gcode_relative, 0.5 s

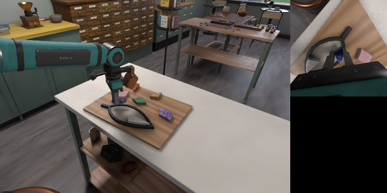R 620 -62 926, 1 0 -100, 42 91 0, 27. Camera 168 -626 1427, 63 54 -56, 66 -75 2

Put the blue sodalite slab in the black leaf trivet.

G91 G1 X-1.1 Y0.2 Z-3.1 A-0.1 B-0.1 C1.0 S22.5
